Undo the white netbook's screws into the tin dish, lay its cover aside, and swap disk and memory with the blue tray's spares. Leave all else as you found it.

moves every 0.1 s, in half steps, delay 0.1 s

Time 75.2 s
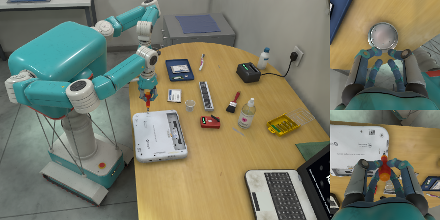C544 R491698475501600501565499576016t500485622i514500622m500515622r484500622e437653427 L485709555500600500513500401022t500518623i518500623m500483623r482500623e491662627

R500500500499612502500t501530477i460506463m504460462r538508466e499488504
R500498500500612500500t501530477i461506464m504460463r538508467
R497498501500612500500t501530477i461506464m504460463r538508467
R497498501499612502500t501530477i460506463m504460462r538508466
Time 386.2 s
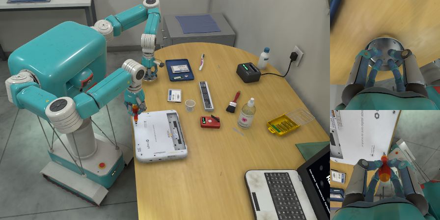C544 R478700455498600501405498530016t500485621i514500622m500514622r484500622e426657406 L490725553500600500514500401022t500517623i517500623m500482624r483500623e492661625

R500504500501388498500i461507464m505461464r539508466
R500504500500428500500i461507464m505461464r539508465
Ri461507464m505461464r539508465
Ri461507464m505461463r539508465
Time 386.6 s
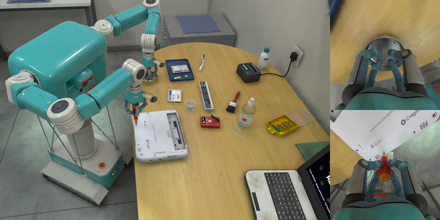C544 R479700455498600500405498468016t500485621i514500622m500514622r484500622e426659407 L490725553500600500514500401022t500517623i517500623m500482624r483500623e492660625

R498504499500498500500i461507464m505461463r539508465
Ri461507464m505461464r539508465
Ri461507464m505461464r539508465
R499498502i461507464m505461464r539508465
R497494501500506500500i461507464m505461463r539508465
R497494501500546500500i461507464m505460463r539508465
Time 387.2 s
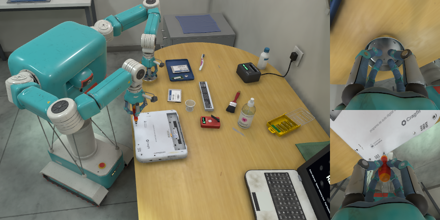C544 R479700455498600500405498467016t500485621i514500622m500514622r484500622e426659407 L490725553500600500514500401022t500517623i517500623m500482624r483500623e492661625

R497494501500592500500t500528480i463508468m505462467r537509469e496486499
R497496501499614502500t500523485i469509477m506468476r531510478
R497496501500618500500t500525483i467508474m506465472r533509475
R497498501500618500500t500528480i464507469m505460461r537508470
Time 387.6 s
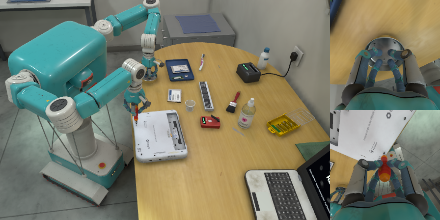C544 R478700455498600501403498522017t500484622i514500622m500514622r484500622e426657407 L490725553500600500514500401022t500517623i517500623m500482624r483500623e492660625

R497496503500618500500t500530476i461507463m504457455r539507465e493484497
R497496503499618502500i461507463m504459459r539507465
R499496504499616502500i461507464m505461465r539507466
R499498502499618502500i461507464m505462466r539507466e494484500
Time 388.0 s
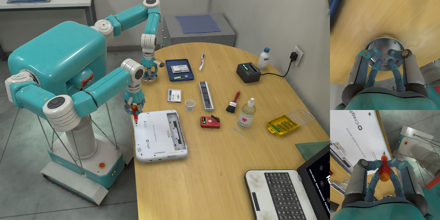C544 R478699455499600502454498589016t500484622i514500622m500514622r484500622e424654406 L490725553500600500514500401022t500517623i517500623m500482624r483500623e492660625

R499496502500620500500t500530477i461507464m505461463r539508466
R499496502500618500500i461507464m505460462r539508466
R499496504500618500500i461507464m505460462r539508466e495482502
R499498502500618500500i461507464m505460463r539508466
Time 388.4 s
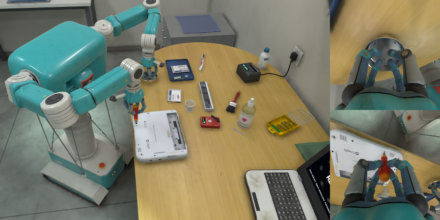C544 R478699455501600502538498592016t500484621i514500622m500514622r484500622e423651406 L490725553500600500514500401022t500517623i517500623m500482624r483500623e492660625

R499496502500618500500i461507464m505461463r539508465e496480505
R500498500500618500500i461507464m505460463r539508466
R502498501500618500500i461507464m505460463r539508466e500478511
R501496503502618501500i461507464m505460463r539508466
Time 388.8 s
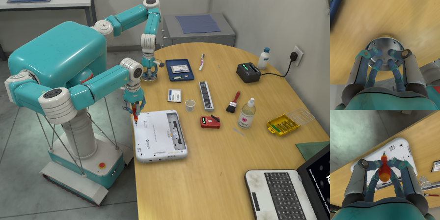C544 R479700455502600500595498530016t500484621i514500622m500514622r484500622e423647407 L490725553500600500514500401022t500517623i517500623m500482624r483500623e492661625

R499496502502618501500i461507464m505460463r539508466
R500498500499618502500i461507464m505460463r539508466e498476512
R500498500499618502500i461507464m505460463r539508466
R500496500500618500500i461507464m505460463r539508466
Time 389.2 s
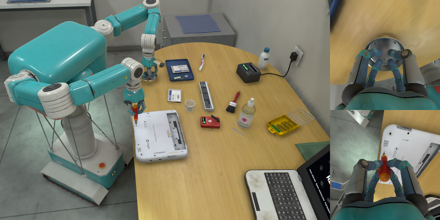C544 R479700455501600499584498446016t500484621i514500622m500514622r484500622e423642410 L490725553500600500514500401022t500517623i517500623m500482624r483500623e492661625

R499496497500618500500i461507464m505460463r539508466
R499496497500618500500i461507464m505460463r539508466e498478512
R498496499500612500500i461507464m505460463r539508466
R497498501500570500500i461507464m505460463r539508466
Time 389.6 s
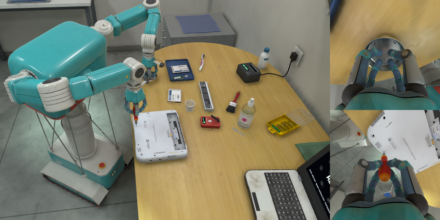C544 R479699455500600498513498401016t500484621i514500622m500514622r484500622e422638412 L490725553500600500514500401022t500517623i517500623m500482624r483500623e492660625

R498498499500526500500i461507464m505460463r539508466
Rt500528480i463508468m505462467r537509469
R497496501t500523485i469509477m506468476r531510478
Ri470509478m507468476r530510480
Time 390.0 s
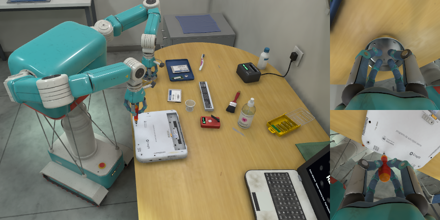C544 R479699454499600498481498402017t500484622i514500622m500514622r484500622e422636413 L490725553500600500514500401022t500517623i517500623m500482624r483500623e492660625

R497500501i470509478m506465471r530510480
R498502499i470509478m506464470r530510479
R498504499i470509478m506464471r530510479
R500506500500492500500i470509478m506465471r530509479
R499506502500452500500t500526482i466508473m505462465r534509474
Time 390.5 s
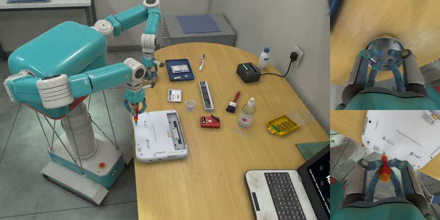C544 R479700454500600498481498402017t500484622i514500622m500514622r484500622e422636412 L490725553500600500514500401022t500517623i517500623m500482624r483500623e492660625

R499506502498408499500t500528480i463507469m505460461r537508470e503516493
R497506501498386499500t500530476i461506464m504458458r540507465
R497506501500380500500i461506464m505460462r539507465
R497506501500380500500i461507464m505461465r539507465e502524488
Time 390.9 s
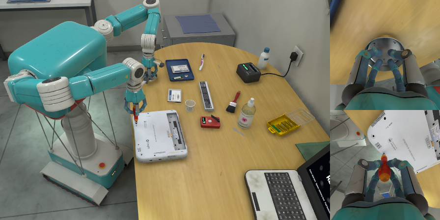C544 R479700455501600498536497407016t500484622i514500622m500514622r484500622e422639411 L490725553500600500514500401022t500517623i517500623m500482624r483500623e492661625

R497504501500380500500i461507464m505462466r539507466
R497504501498380499500i461507464m505461465r539507466
R496504499498380499500t500530477i461507464m505460463r539507466e504522491
R496504500500380500500i461507464m505460463r539507466
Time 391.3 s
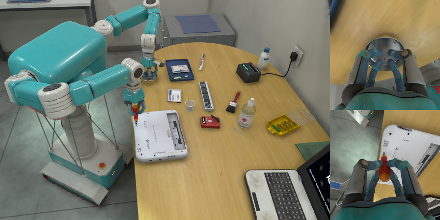C544 R479700455503600499594497467016t500485621i514500622m500515622r484500622e423644409 L490725553500600500514500401022t500517623i517500623m500482624r483500623e492661625

R496504500500380500500i461507464m505461464r539507466
R498504499500378500500i461507464m505461465r539507466e501520492
R496504499498380499500i461507464m505461464r539507465
R496504499498380499500i461507464m505461464r539507466
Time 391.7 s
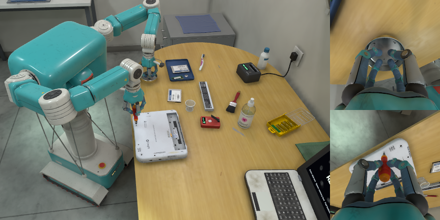C544 R478700455502600502586497551016t500485621i514500622m500514622r484500622e423648407 L490725553500600500514500401022t500517623i517500623m500482624r483500623e492661625

R496504499498380499500i461507464m505461464r539508466
R499504497500380500500i461507464m505461464r539508465e505520498
R499504497500378500500i461507464m505461464r539508465
R498504499498380499500i461507464m505461464r539508465
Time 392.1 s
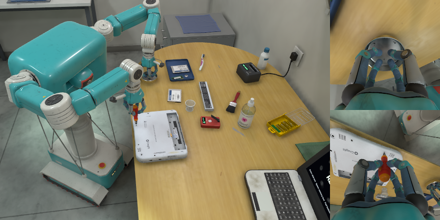C544 R478700455501600503516497599016t500485621i514500622m500514622r484500622e423652406 L490725553500600500514500401022t500517623i517500623m500482624r483500623e492661625

R498504499498380499500i461507464m505461464r539508465e507514503
R499504497498380499500i461507464m505461464r539508465
R501504498500380500500i461507464m505461464r539508465
R501504498500380500500i461507464m505461464r539508465e506516502
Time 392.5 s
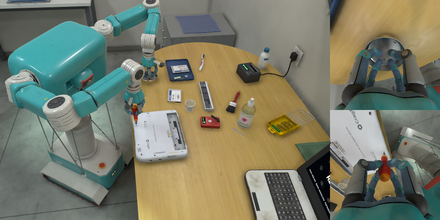C544 R478700455499600502435498576016t500485621i514500622m500514622r484500622e425655406 L490725553500600500514500401022t500517623i517500623m500482624r483500623e492660625

R501504498500378500500i461507464m505461464r539508465
R500504500498380499500i461507464m505461464r539508465
R500504500501388498500i461507464m505461464r539508465
R500504500500426500500i461507464m505461464r539508465e502504501
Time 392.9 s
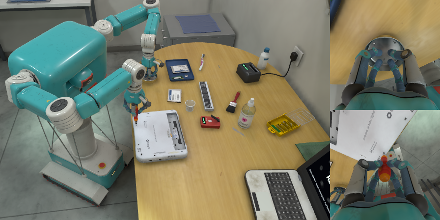C544 R478700455498600500400498499016t500485621i514500622m500514622r484500622e426658407 L490725553500600500514500401022t500517623i517500623m500482624r483500623e492660625

Ri461507464m505461464r539508465
Ri461507464m505461464r539508465
Ri461507464m505461464r539508465
Ri461507464m505461464r539508465
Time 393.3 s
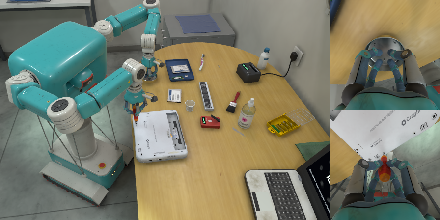C544 R478700455498600500405498468016t500485621i514500622m500514622r484500622e426658407 L490725553500600500514500401022t500517623i517500623m500482624r483500623e492661625

R498500499i461507464m505461464r539508466
R498496499500498500500i461507464m505461464r539508466
R500494500i461507464m505461463r539508465
R499492502i461507464m505460463r539508465
R497488501t500525482i466509472m506465471r534509473
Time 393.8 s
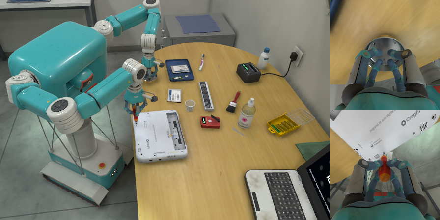C544 R479700454497600500406497467016t500485621i514500622m500514622r484500622e426658407 L490725553500600500514500401022t500517623i517500623m500482624r483500623e492661625

R497486501t500522486i470509478m507470478r530510480
R500484500i470509478m506467475r530510480
R499484502i470509478m506464471r530510480
R497488501i470509478m506464471r530510479
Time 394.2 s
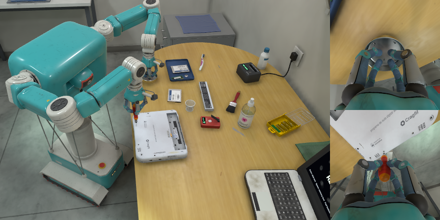C544 R479697454498600500406498467017t500484622i514500622m500514622r483500622e426657407 L490725553500600500514500401022t500517623i517500623m500482624r483500623e492661625

R497494501i470509478m506465471r530509479
Ri470509478m506465471r530509479
Ri470509478m506465471r530509479
R497498501500508500500i470509478m506465471r530509479
R497500501500548500500i470509478m506465471r530509479
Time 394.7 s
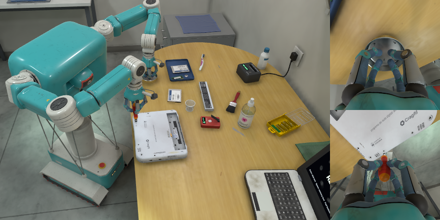C544 R479697454497600500406498467017t500484622i514500622m500514622r483500622e426656407 L490725553500600500514500401022t500517623i517500623m500482624r483500623e492661625

R497502501500592500500i470509478m506465471r530509479
R497502501500614500500t500523485i470509478m506465471r530509479e493492495
R497500501500618500500t500526482i467508473m505462466r534509474
R497498501499618502500t500528480i463507469m505460461r537508470e491482496
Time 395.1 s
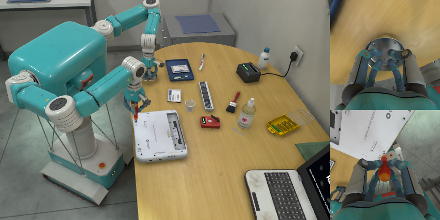C544 R478697455498600501403498522017t500484622i514500622m500514622r483500622e425655407 L490725553500600500514500401022t500517623i517500623m500482624r483500623e492661625

R497498503499618502500t500530476i461506464m504458456r540507465
R497498503500618500500i461506464m504459459r540507465
R499500502500618500500i461506464m505461463r540507465
R499498502499616502500i461507464m505461465r539507465e497484503
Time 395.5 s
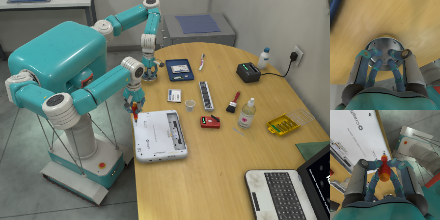C544 R478698455499600502455498589016t500484621i514500622m500514622r484500622e424652406 L490725553500600500514500401022t500517623i517500623m500482624r483500623e492660625

R499498504499616502500i461507464m505460463r539507465
R499498502500618500500i461507464m505460462r539507465
R499500502500618500500t500530477i461507464m505460462r539507465e495482502
R499498502500616500500i461507464m505460463r539507465
